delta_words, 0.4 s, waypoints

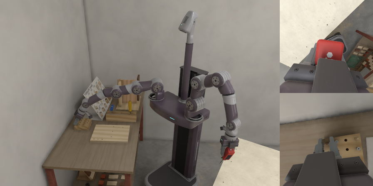R -551 1080 1568, -50 87 2, 4 0 100, 21. L 542 965 1061, 0 100 0, -100 0 -2, 46. Base. Camera 1908, 0 45 89, 100 0 0

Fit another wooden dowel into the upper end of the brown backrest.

R up 1 tipaway 0 close 21 L up 1 tipaway 0 close 10 B500500500
